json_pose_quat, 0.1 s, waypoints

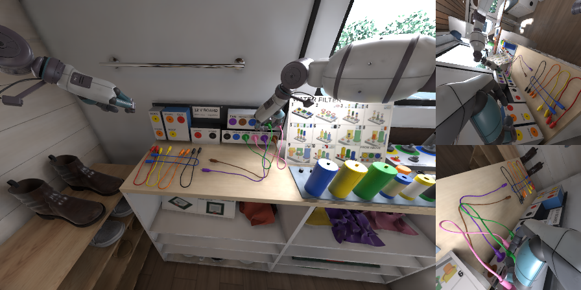R 849 -238 132, 38 -39 -84, 9 92 -38, 1, tips 24 43 133, 27 73 134, 8 56 78. L 756 335 254, 64 -6 -76, 9 100 0, 14, tips 24 -34 133, 26 -83 135, 8 -54 93. Base. Head 0 35. Camera 263 0 454, 81 0 -58, 0 -100 0
{"right": {"position": [0.849, -0.238, 0.132], "rotation": [0.201, 0.004, 0.959, -0.201], "gripper": 0.001, "thumb": [0.024, 0.043, 0.133], "index": [0.027, 0.073, 0.134], "middle": [0.008, 0.056, 0.078]}, "left": {"position": [0.756, 0.335, 0.254], "rotation": [0.345, 0.040, 0.938, -0.017], "gripper": 0.014, "thumb": [0.024, -0.034, 0.133], "index": [0.026, -0.083, 0.135], "middle": [0.008, -0.054, 0.093]}, "base": [0.000, 0.000, 0.000], "head": [-0.002, 0.619]}

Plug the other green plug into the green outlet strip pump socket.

{"right": {"position": [0.859, -0.238, 0.131], "rotation": [0.211, -0.002, 0.956, -0.201], "thumb": [0.026, 0.050, 0.129], "index": [0.028, 0.066, 0.131]}, "left": {"position": [0.756, 0.334, 0.253], "rotation": [0.346, 0.035, 0.938, -0.016], "gripper": 0.015, "middle": [0.008, -0.055, 0.093]}, "head": [0.005, 0.623]}
